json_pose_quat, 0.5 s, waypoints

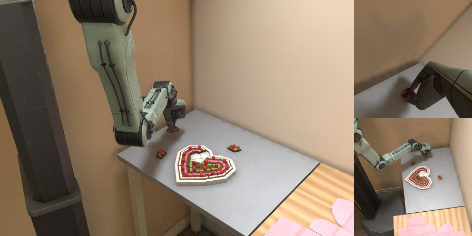R 421 444 865, 0 0 -100, 72 69 0, 0, tips 20 41 148, 22 69 150, 8 53 78, -13 50 70. Camera -115 -803 1719, 35 78 -52, 90 -43 -4
{"arm": {"position": [0.421, 0.444, 0.865], "rotation": [0.002, 0.391, 0.921, 0.001], "gripper": 0.000, "thumb": [0.020, 0.041, 0.148], "index": [0.022, 0.069, 0.150], "middle": [0.008, 0.053, 0.078], "ring": [-0.013, 0.050, 0.070]}}

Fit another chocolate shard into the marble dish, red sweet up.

{"arm": {"position": [0.436, 0.382, 0.880], "rotation": [0.000, 0.205, 0.979, 0.000], "thumb": [0.020, 0.050, 0.146], "index": [0.023, 0.060, 0.147], "middle": [0.008, 0.053, 0.076], "ring": [-0.014, 0.051, 0.068]}}
